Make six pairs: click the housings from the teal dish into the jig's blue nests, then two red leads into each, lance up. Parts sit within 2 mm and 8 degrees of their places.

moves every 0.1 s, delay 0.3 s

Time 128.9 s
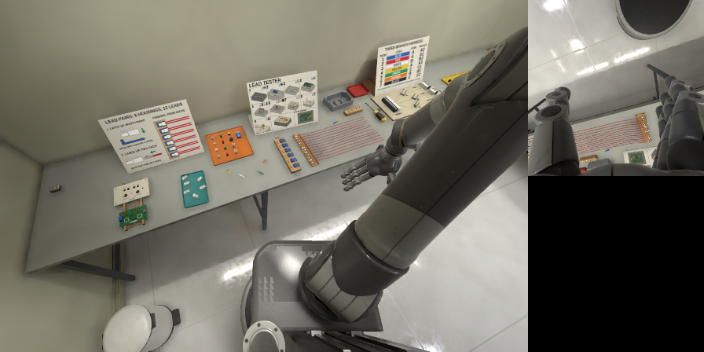C558 R608686357500600500400500501152t500408676i530590678m500590678r470590678e579539305

hold
B504500502
B514500507
B527500513
B540501519
B549501524
B556501526
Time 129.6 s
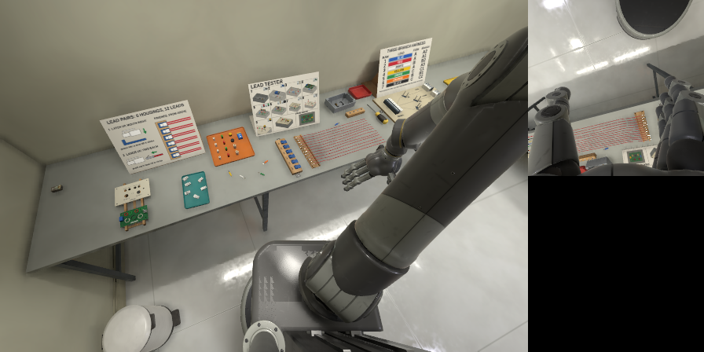C558 R608686358500600500400500501152t500408676i530590678m500590678r470590678e579539304

B559501528
R499500501 B559502528
B556501527
B550501523
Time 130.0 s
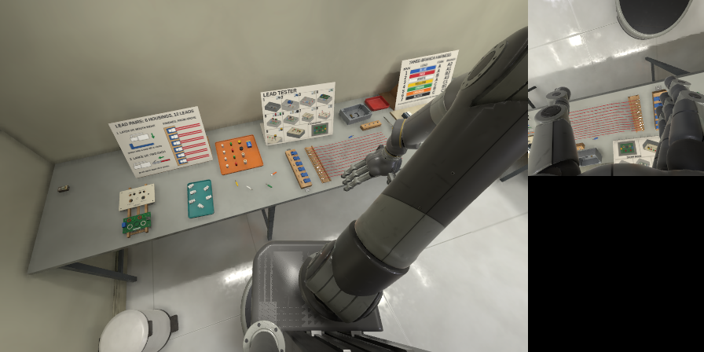C558 R607686358500600500400500501152t500408676i530590678m500590678r470590678e579539301

B541501520
B529501514
R501499497 B515500506
R501499497
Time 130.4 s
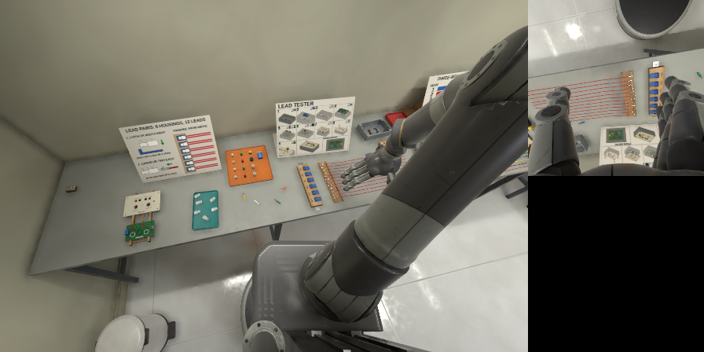C558 R607686357500600500400500501152t500408676i530590678m500590678r470590678e579539304

hold
hold
hold
hold
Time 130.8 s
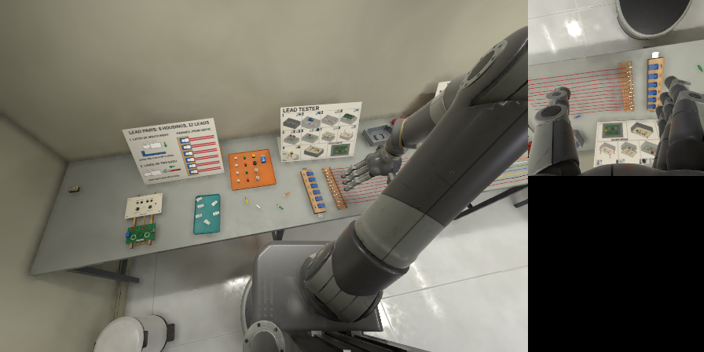C558 R608686357500600500400500501152t500408676i530590678m500590678r470590678e578539305

Ri500506497r500506497
Ri500517492r500517492
R500500500i500522488r500522488
Ri500522487r500522487
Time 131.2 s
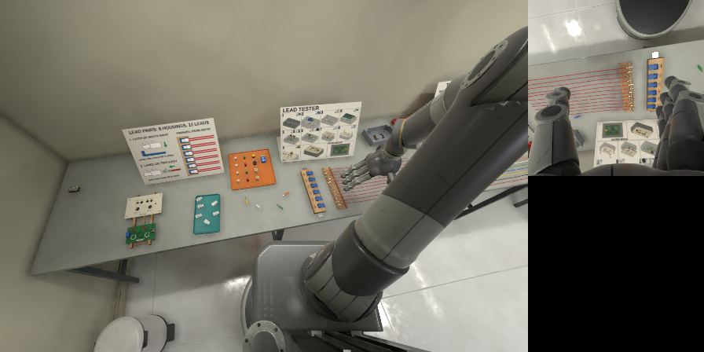C558 R607686357500600500400500501152t500408676i530590678m500590678r470590678e579539305

Ri500517488r500517488
Ri500514489r500514489
Ri500508493r500508493
hold
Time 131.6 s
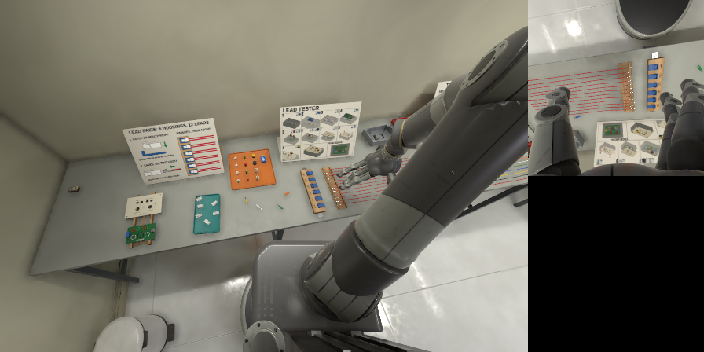C558 R608686357500600500400500501152t500407676i530614665m500590678r470614665e579539304

R498500500t500504500m500496500
R489502499500502500500t500512500m500488500
R478505499500505500500
R469507499500506501500t500510499m500490499
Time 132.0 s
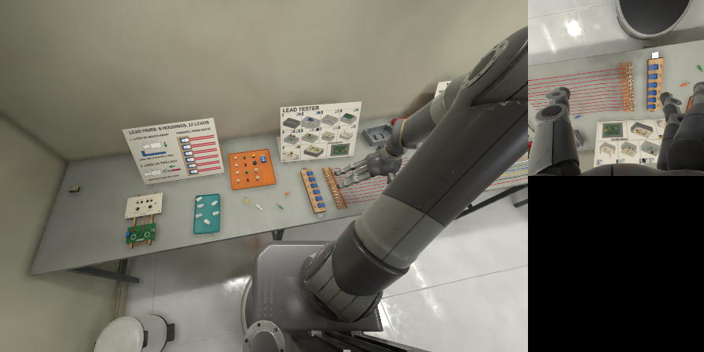C558 R607686357500600500400500501152t500407676i530624657m500590678r470624657e579539304

R464508498500507501500t500508499m500490499
R463508497500507501500t500507500m500489500
R463508497500507501500t500507500m500488500
R462509497500508501500t500507500m500487500
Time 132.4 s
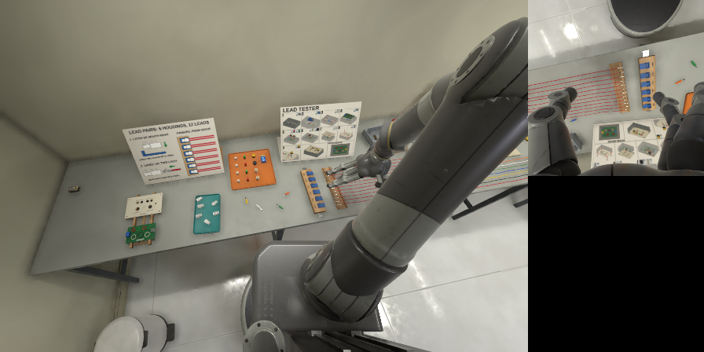C558 R597689357499600500400499509133t500420676i530624657m500576678r470624657e575538306

R462509498500508501500t500507500m500488500
R462509498500507501500t500508500m500488500
R462509497500507501500t500508500m500488500
R463508497501507501500t500509500m500488496
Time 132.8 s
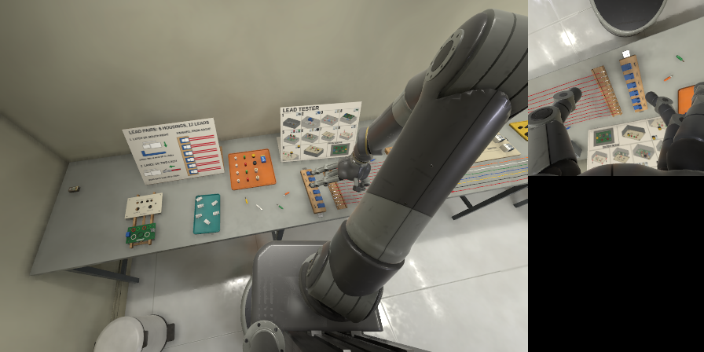C558 R580693356498600500402498521109t500428676i530624657m500561678r470624657e568537309

R463508497501507501500t500509500m500488491
R462508498500507501500t500510500m500487484
R462509498500507501500t500510500m500488486
R462509498500507501500t500510499m500489491
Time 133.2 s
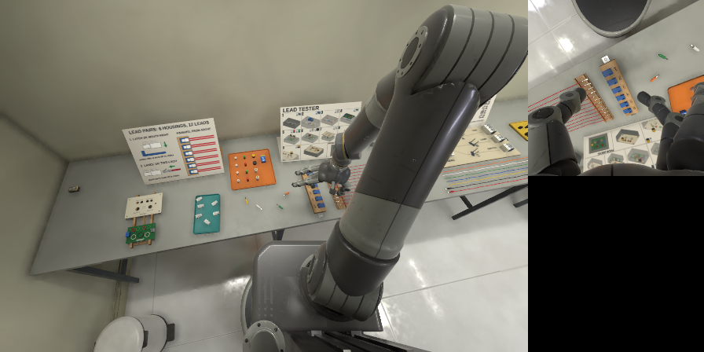C558 R563696355498600501405497532086t500437676i530624657m500546676r470624657e560537314

R462508497501507501500t500510496m500490497
R463508497501507501500t500511490m500489499
R463509497500507502500t500512486m500488500
R462509498500507502500t500512485m500488500
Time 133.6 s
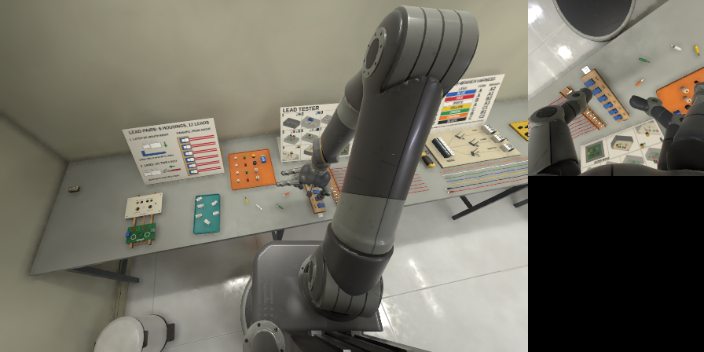C558 R546700354497600501410497543060t500448676i530624657m500531661r470625657e550538318

R462508498501507501500t500511490m500495500
R462508497501507501500t500508495m500495500
R462509497501507501500t500506499
R463509498501507501500t500505501
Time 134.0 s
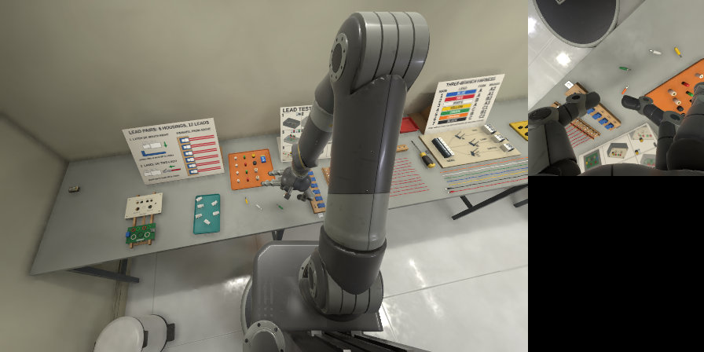C558 R529704353495600502415495553030t500464661i530624657m500517660r470625657e539541322

R463508498501507501500t500508501
R462508498501508501500t500510500
R462508497500508501500t500503499i500499501m500497498r500499501
R463508497500507501500t500503500i500501500m500500499r500501500
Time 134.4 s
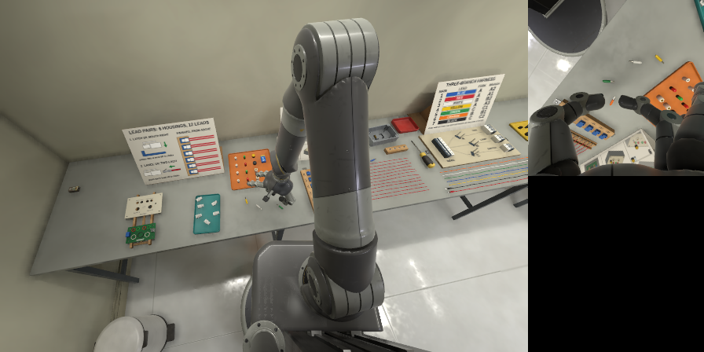C558 R512708352495600504422494562020t500471658i530624657m500514660r470625657e525544324

R463508498501507501500t500505500m500501500
R462509497501507501500
R462509497501507501500t500506500m500501501
R462509497501507501500t500502498i500499500m500496498r500499500
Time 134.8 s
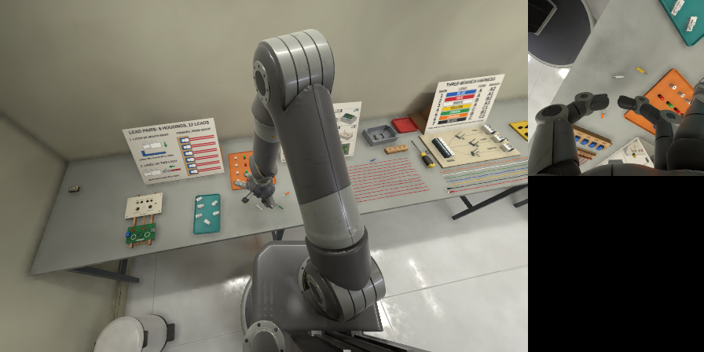C558 R495712351495600505430493571013t500477658i530625656m500513659r470625656e511547323

R463509498501507501500t500502500i500501499m500500501r500501499
R463509498501507500500i500503497m500501500r500503497
R463510498501507500500i500503497m500502501e465514483
R462510497501507501500i500504496e467515483
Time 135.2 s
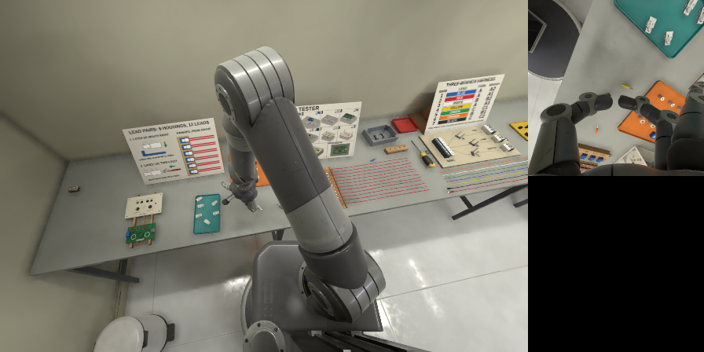C558 R478716350494600507439491579007t500483657i530622660m500513659r470622660e497552320

R463511497501507501500i500504496
R464512497501507501500i500503497
R465512498501507501500
R468511498501506500500
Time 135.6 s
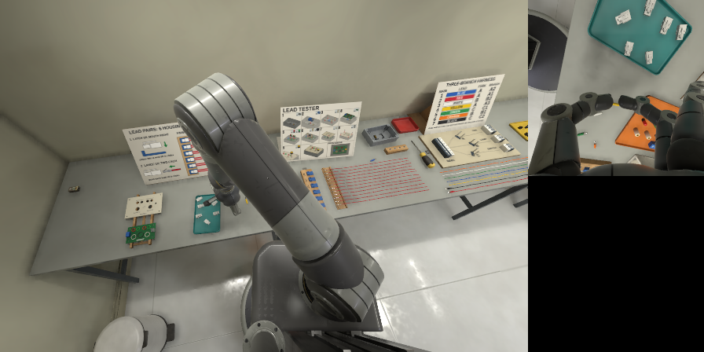C558 R463720349495600508447491585008t500483658i530621660m500514660r470622659e482559313

R474510498501505500500i500503497
R485505499
R496501500i500503497
Ri500503497
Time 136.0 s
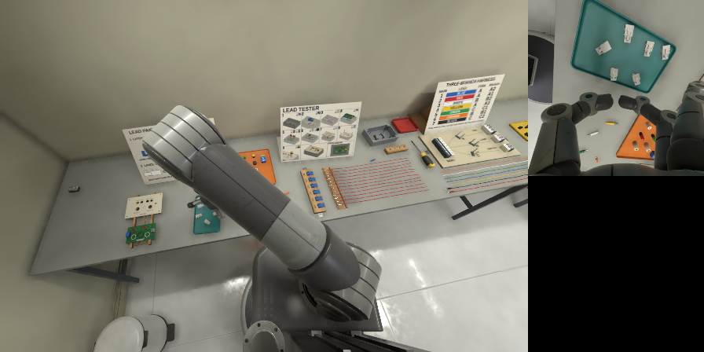C558 R446727348496599509458490590007t500483658i530620661m500514660r470622659e469567305

Ri500503497
Ri500503497
Ri500503497
Ri500504496
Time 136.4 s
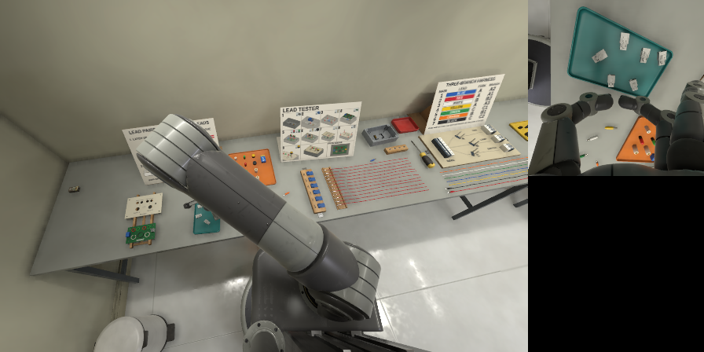C558 R444727348496599510459489591007t500483658i530618663m500514660r470622659e466569303

hold
Ri500506495
hold
R500502500
R499511498500501500500i500505496
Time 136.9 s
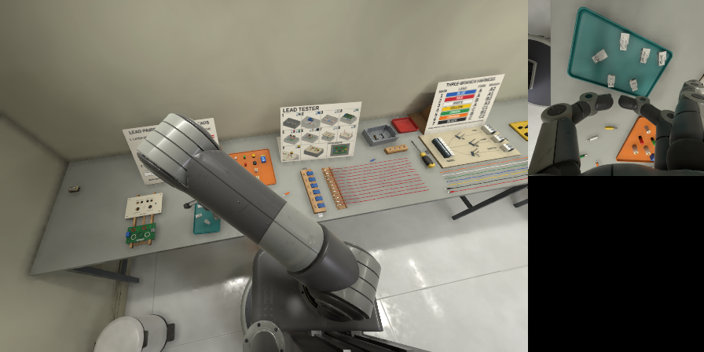C558 R444727348495599510459489591007t500483658i530615665m500514660r470622659e466569303

R497522496i500505496
R496527496500501500500i500505496
R497526498i500504496
R499519499i500503497
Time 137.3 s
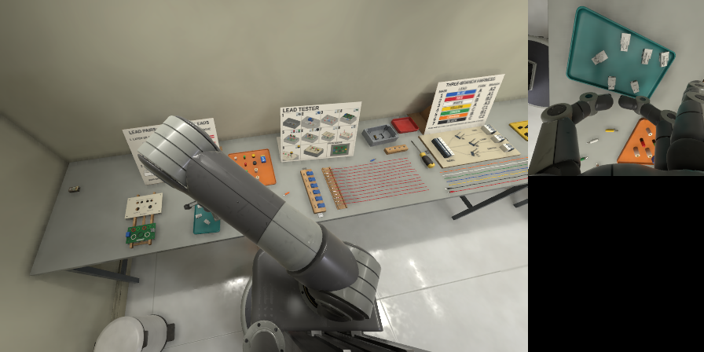C558 R443731348496599510460489591007t500483658i530619662m500514660r470622659e465571304

R500512500
hold
R500501499
hold
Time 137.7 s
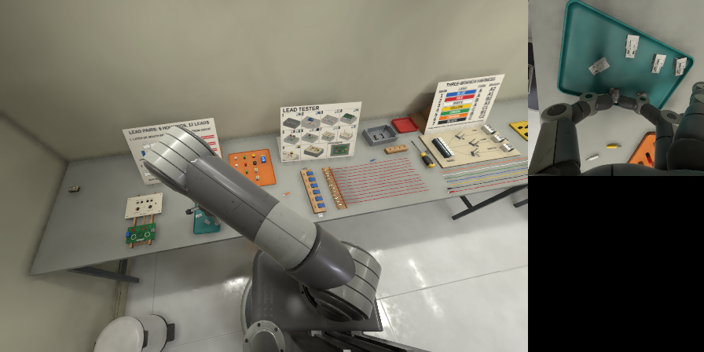C558 R442741347496599510460489591007t500483658i530624658m500514660r470622659e462580307

hold
hold
hold
hold
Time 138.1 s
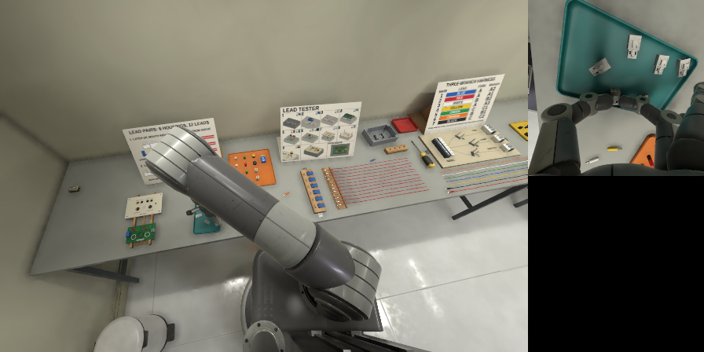C558 R442742346496599510460489591007t500484658i530624657m500514660r470622659e462581308

Rt500505500m500495500r500502498
hold
Rt500505500m500495500
Rt500504500m500496500r500503497
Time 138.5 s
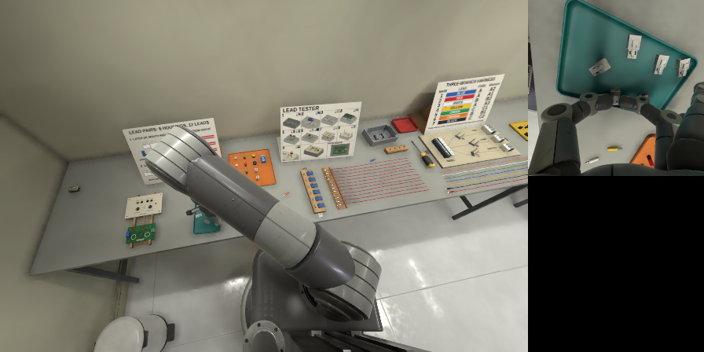C558 R442742346496599510460489591007t500484658i530624657m500514660r470622659e463581308

Rt500500499m500497498r500503497
Rt500503497i500495504m500493495r500500499
Rt500505496i500493506m500489493r500497503
Rt500507496i500493506m500489493r500494505
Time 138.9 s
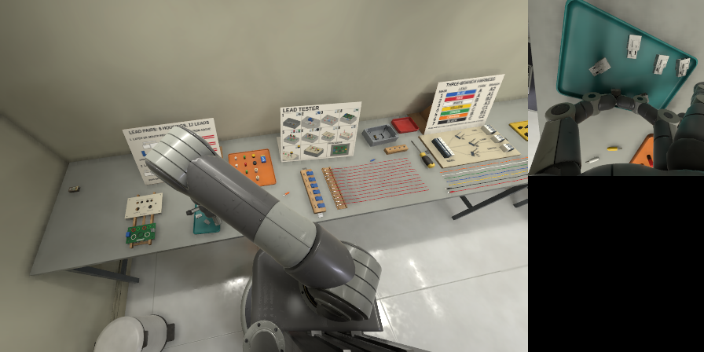C558 R442742346496599510460489591000t500488659i530624657m500510661r470621660e462581308

Ri500492506m500488493r500493505
Ri500492506r500493505
R500497501i500492506r500494504
R500493501i500492505r500494504
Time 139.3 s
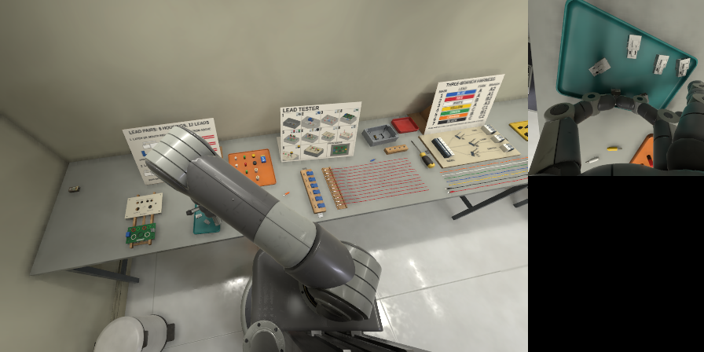C558 R442742347496599510460489591000t500487658i530618663m500510660r470616664e462581308

R500489500i500492505r500494504
R501487499i500492505r500494503
R501490499t500508495i500492505
Rr500497501
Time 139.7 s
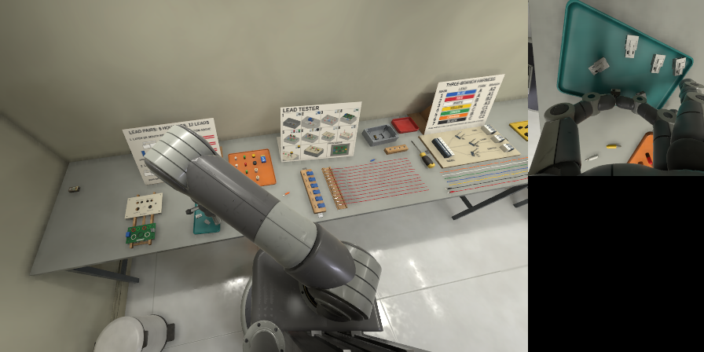C558 R442740347495599510460489591000t500487658i530608670m500509660r470608670e463580307

Rr500495503
R500500500i500499500r500494503
hold
hold
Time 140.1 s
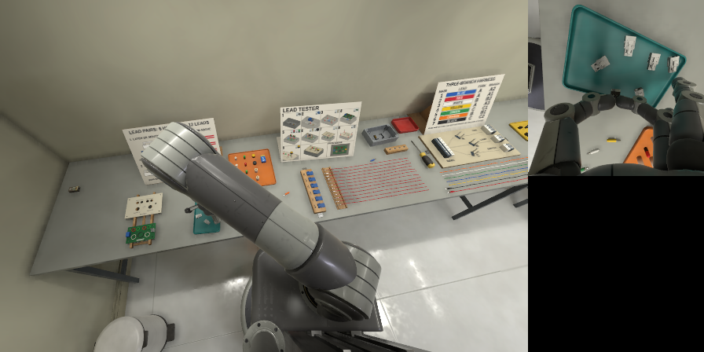C558 R442736347496599510460489591000t500487658i530600675m500509660r470602673e464576306

Ri500498501r500498501
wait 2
R502490500500502500500
R505480501500504500500
R515477501500511500500
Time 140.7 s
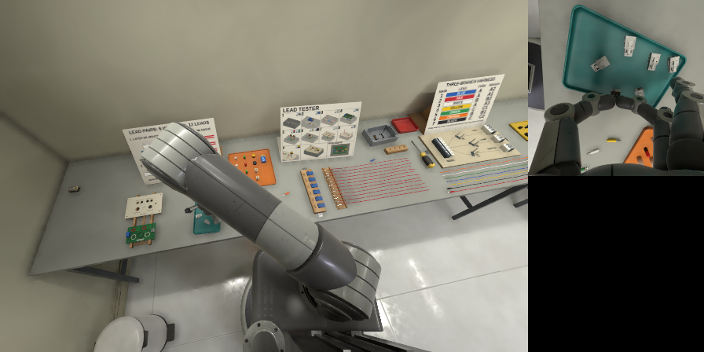C558 R442736347496599510460489591000t500487658i530597676m500509660r470596676e463576306

R526479502500519500500
R536480503500527500500
R544480504499533500500
R548483504499535500500e507486494
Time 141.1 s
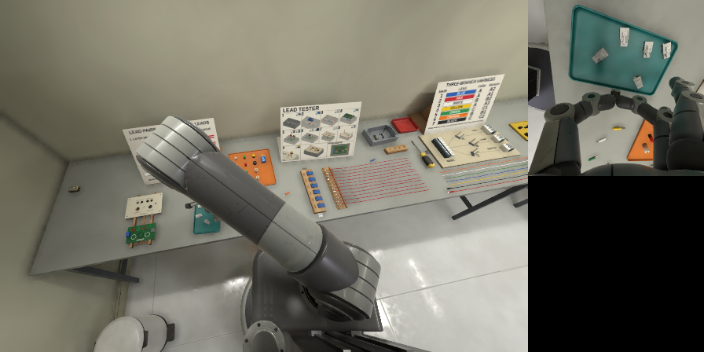C558 R447728347497599511473489595000t500487658i530597676m500509660r470596676e465570303

R549488505499535499500e505491496
R548493505499535499500e505495502
R548497505500536500500
R549499504500536500500
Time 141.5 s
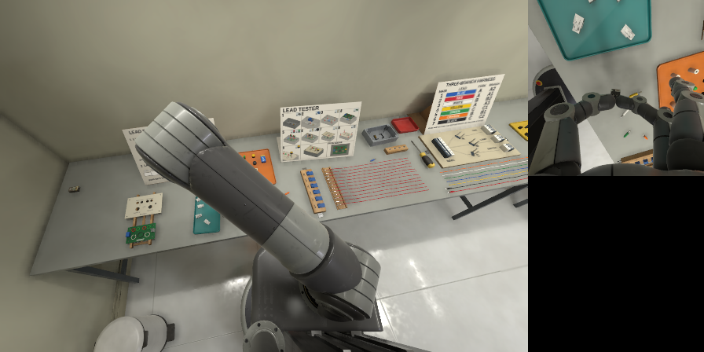C558 R467720348502599510523490597000t500487658i530597676m500509660r470596676e470562301

R550500505499535499500
R549500505499535500500
R548500504500536500500
R549500505500536500500e506507516
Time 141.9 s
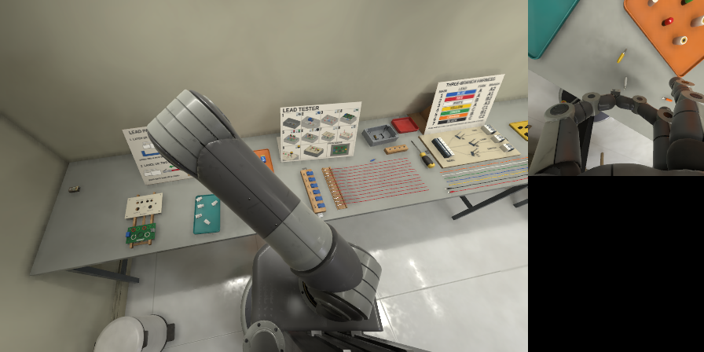C558 R489719350506600507571490570000t500487658i530597676m500509660r470596676e474560305

R549500504499535500500
R549500504500535500500
R549500505500535500500i500499500m500489494r500499500
R549500505500535500500
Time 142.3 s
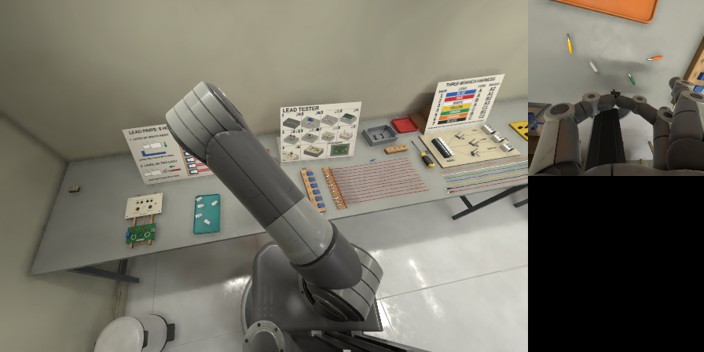C558 R511719352508600502597491521000t500487658i530597676m500509660r470596676e478562313

R549501505500536500500
R548501505500535500500i500499500
R549502504500535500500
R549504504500535500500
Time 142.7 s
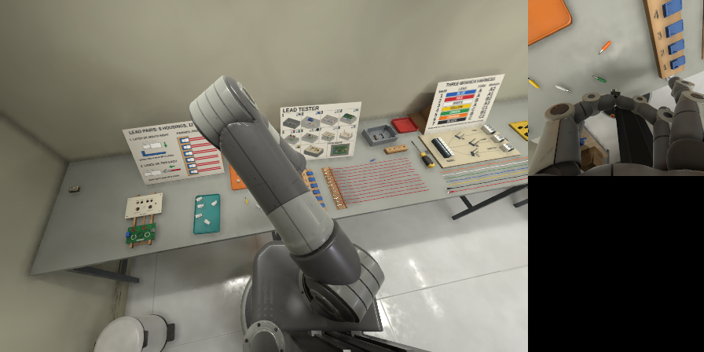C558 R533719354508600497594492466000t500487658i530596676m500509660r470594676e484566323

R549507504501535500500e523523527
R547509504501534500500
R542509504500530500500
R533508503500524500500
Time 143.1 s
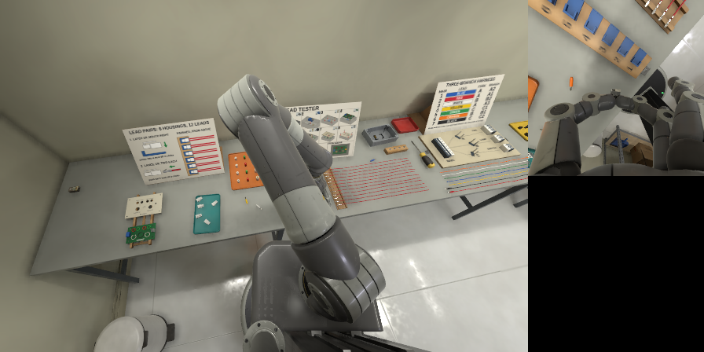C558 R555720356504600494561492421000t500487658i530595676m500509660r470594676e493573335

R524506502501517499500
R512503501501508499500
R503501500
R500500500500500500500
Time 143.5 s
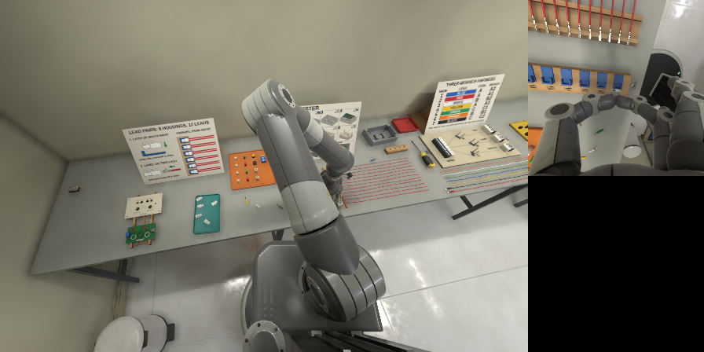C558 R571724357501600493523493403000t500487658i530595676m500509660r470594676e504583345

hold
hold
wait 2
R499509496
R498517493
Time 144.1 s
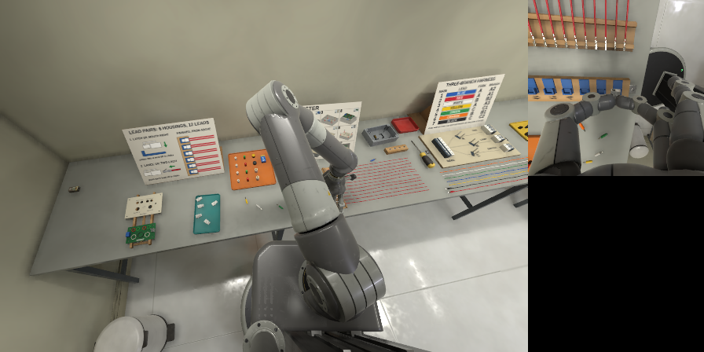C558 R573725357501600493518493402000t500487658i530595676m500509660r470594676e506584346

R499519494
R499515497
R500508499
R500502500
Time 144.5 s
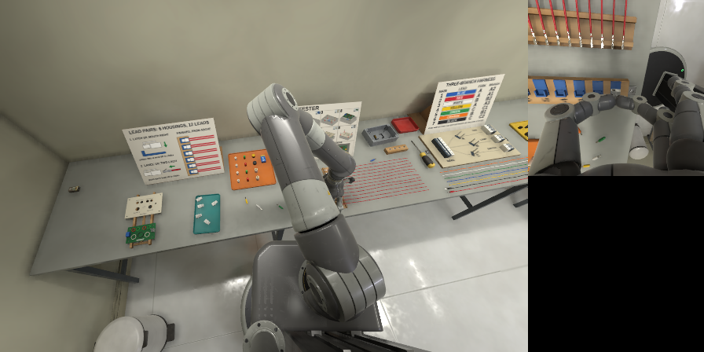C558 R573730356501600493518493402000t500487658i530595676m500509660r470594676e507587347

hold
R500500500
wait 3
R500502500
R500503500
R500504500
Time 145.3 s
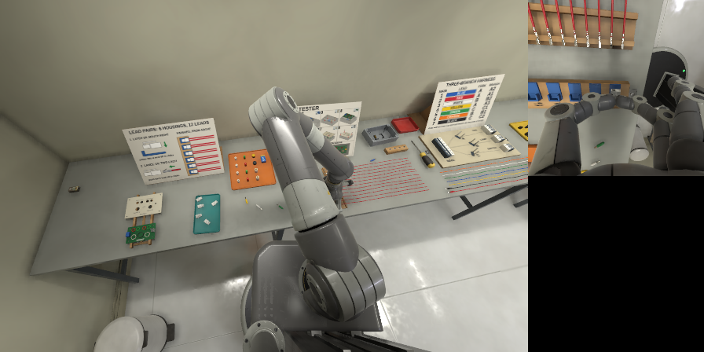C558 R573733355501600493518493402000t500487658i530595676m500509660r470594676e507590349

R500505500
R500506500
R500506500
R500505499
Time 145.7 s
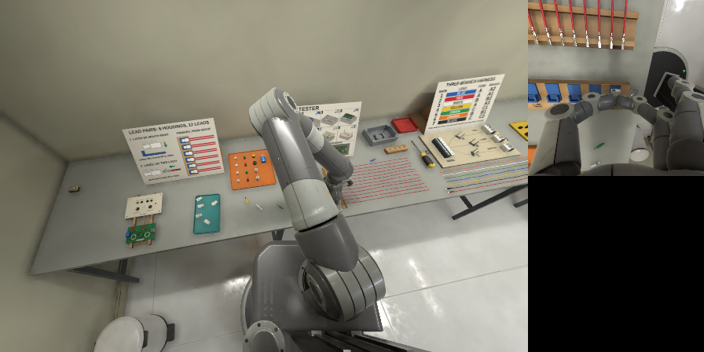C558 R573734355501600493518493402000t500487658i530595676m500509660r470594676e508591349

R500505500
R501505500
R501505500
R501505500
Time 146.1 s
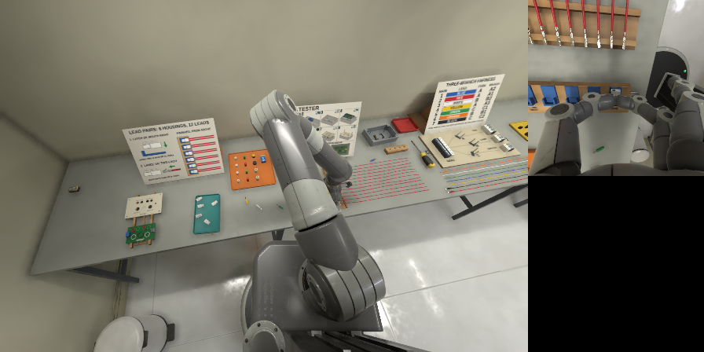C558 R573737355501600493518493402000t500487658i530595676m500510660r470594676e508593350

R501505500
hold
hold
R501502500
R501500500
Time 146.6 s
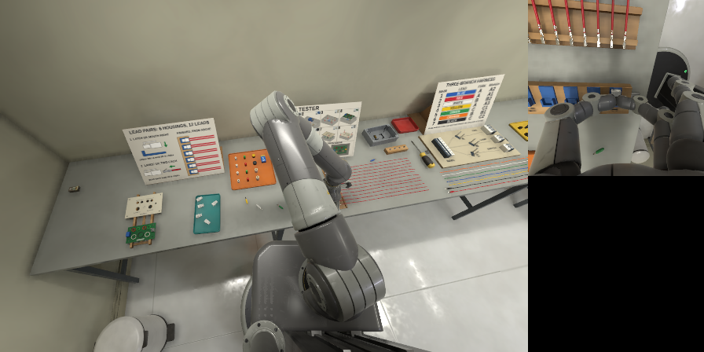C558 R573738355501600493519493402000t500488657i530595676m500511660r470594676e508594350

R501499500
R501498500
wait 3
Rt500504497m500494497
Rt500500499m500499500
Rt500498500m500502500
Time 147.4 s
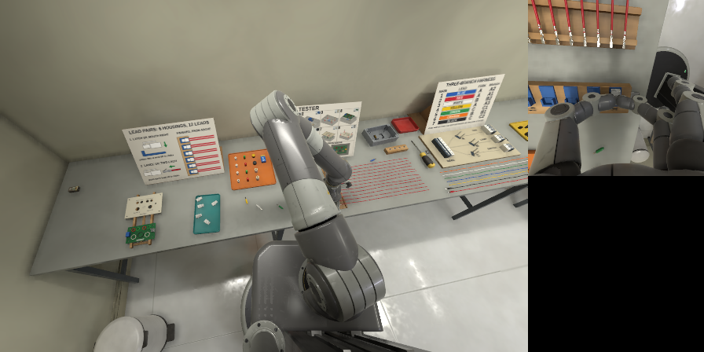C558 R572737355501600493518493402000t500487658i530595676m500510661r470594676e508593350

Rt500497500m500503500
Rt500496501m500504500
Rt500497500i500514493r500514493
Ri500520489r500520489
Ri500520488m500501499r500523485
Ri500516489r500515489
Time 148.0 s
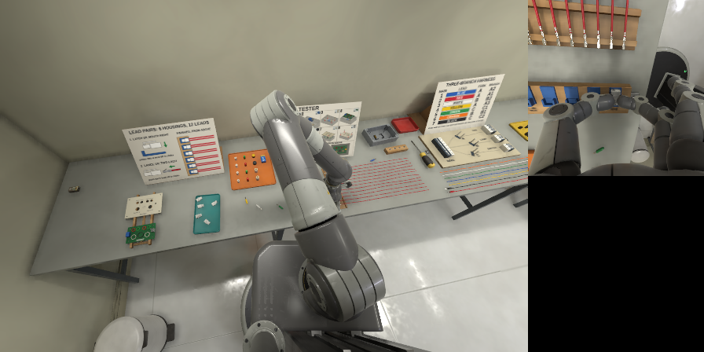C558 R573737355501600493518493402004t500485658i530595676m500512661r470594676e508593350

Ri500511491r500511491
Ri500508494r500507495
hold
R499495500i500505496r500502498
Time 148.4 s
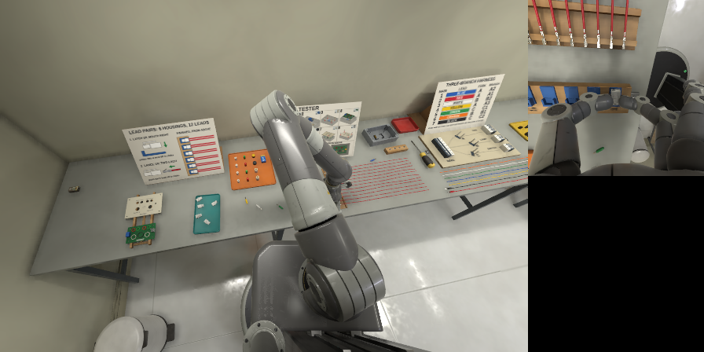C558 R573737355501600493518493402007t500484658i530616664m500514660r470617663e508593350

R497485500
R489478500500499500500i500502498e485482489
R475476501500497500500
R461477501500495500500
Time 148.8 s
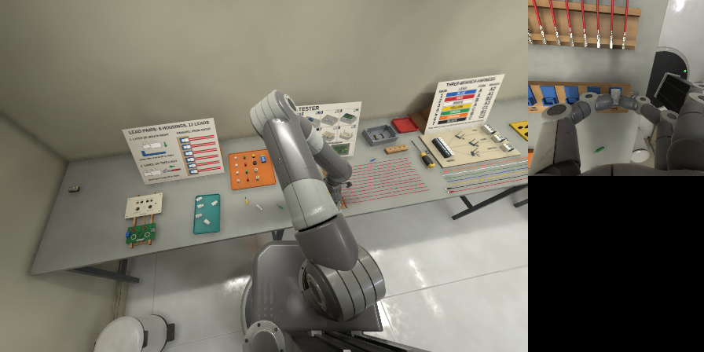C558 R572736355501600493518493402008t500484658i530623659m500514660r470624658e508592349

R450477501500493500500
R443481501499492500500
R440487501499492500500
R438492501500491500500
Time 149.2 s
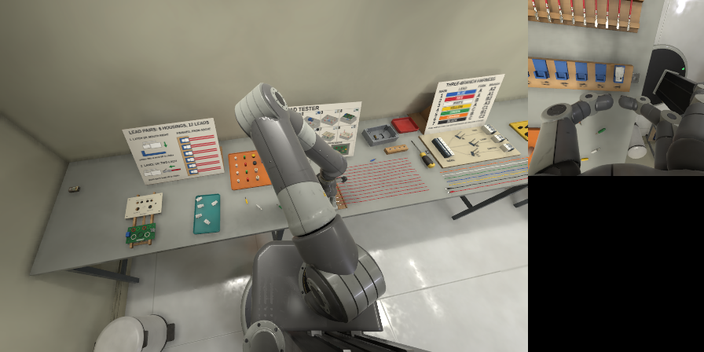C558 R562726355501600494523494403008t500484658i530624657m500514660r470624657e498582342

R438496501500491500500e464495463
R439499501499492500500e467500465
R438500501499492500500e471501466
R438500502500491501500e475500467
